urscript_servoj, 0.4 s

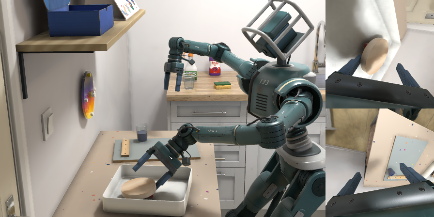R joints 129 73 -109 106 -70 90 -162, 425 -335 215, 17 20 -97, -29 94 15, 110. L joints 88 54 -99 99 37 -59 -12, 626 310 72, 75 18 -63, 62 14 77, 98. Torso joints 357. Base. Camera 778 1783 766, -14 -95 -29, -99 15 -2
servoj([2.2479, 1.2733, -1.8980, 1.8535, -1.2179, 1.5721, -2.8331]) # right
rq_move(1) # right
servoj([1.5287, 0.9414, -1.7282, 1.7243, 0.6383, -1.0313, -0.2164]) # left
rq_move(27) # left
set_torso([0.357])
set_base([0.000, 0.000, 0.0000])

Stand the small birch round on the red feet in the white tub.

servoj([1.5039, 0.9426, -1.7322, 1.7329, 0.6062, -1.0268, -0.1899]) # left
set_base([0.000, 0.000, 0.0004])
